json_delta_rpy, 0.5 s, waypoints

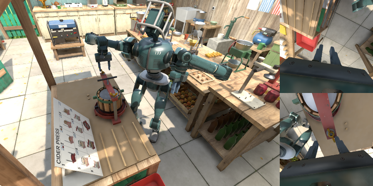R 342 -267 286, 0 -1 -100, 72 -69 1, 56. L 393 273 318, 26 0 -97, -84 49 -23, 24. Base. Camera 1095 348 846, -71 -30 -64, -42 90 5

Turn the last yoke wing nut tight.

{"right": {"position": {"x": -5.3, "y": 39.5, "z": 0.0}, "rotation": {"roll": 0.1, "pitch": 0.3, "yaw": 7.6}}, "left": {"position": {"x": 0.1, "y": 0.8, "z": -0.3}}, "base": {"forward": 0.1, "left": 0.0, "turn_left": 0.0}}
